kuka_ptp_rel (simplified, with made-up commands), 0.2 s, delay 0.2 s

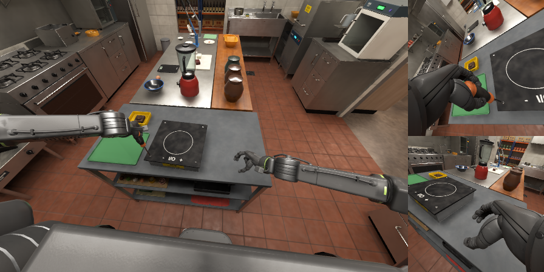R joints 64 63 -103 122 22 -26 93, 416 -117 173, -10 51 -85, 98 21 1, 44, tips 13 11 105, 20 68 105, 6 68 105, -8 34 55, -18 33 50. L joints 117 70 -140 125 43 -62 94, 465 328 251, -2 0 -100, -92 -39 2, 25, tips 13 -20 104, 21 -56 105, 5 -58 105, -9 -36 47, -18 -35 43. Torso joints 920. Base. Head 6 51. Camera 128 7 724, 62 6 -78, 10 -99 0

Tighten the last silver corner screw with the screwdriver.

R: PTP_REL {A1 -0.37, A2 -0.10, A3 0.38, A4 -0.12, A5 0.15, A6 -0.08, A7 -0.27}
L: PTP_REL {A1 -6.98, A2 1.77, A3 8.18, A4 -6.10, A5 23.95, A6 7.02, A7 -40.01}
L: GRIP(9.5)
